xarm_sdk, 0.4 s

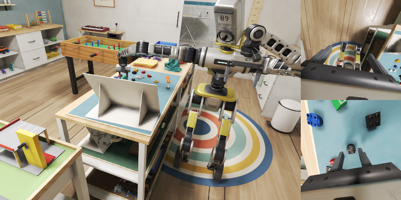R 18 -714 55, 0 0 -100, -39 92 0, 44. L 398 67 347, 0 0 -100, 0 -100 0, 110. Base. Camera 1257 -64 667, -82 -27 -50, -34 94 5
right.set_servo_cartesian([18.2, -714.0, 54.5, -179.9, 0.0, -156.8])
right.set_gripper_position(337)
left.set_servo_cartesian([397.9, 66.9, 346.6, 180.0, 0.0, 0.0])
left.set_gripper_position(850)
base.move(0.0, 0.0, 0.0)

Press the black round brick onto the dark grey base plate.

right.set_servo_cartesian([17.8, -713.0, 29.6, -179.9, 0.0, -156.9])
base.move(0.1, 0.0, 0.0)
